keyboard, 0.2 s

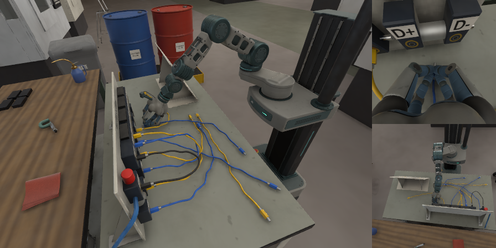R -243 602 740, -62 78 -10, 44 44 78, 7, tips 0 -10 157, 9 0 158, 0 16 159, -14 0 159. Base. Camera 632, -4 65 76, 100 6 0

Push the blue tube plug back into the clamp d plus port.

> f1 x7
